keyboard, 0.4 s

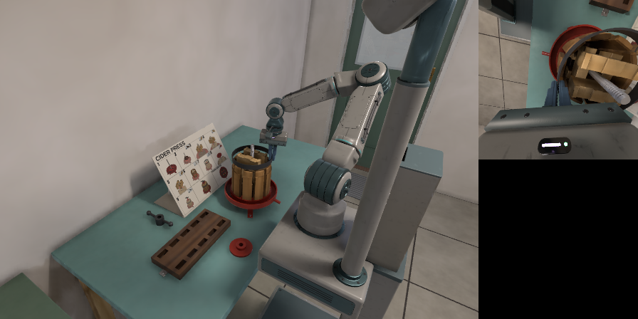R 150 644 1062, 0 100 0, -97 0 26, 3. Base. Camera 894, 1 53 85, 100 -1 0

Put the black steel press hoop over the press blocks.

> f7 s1 i1 j1 x3
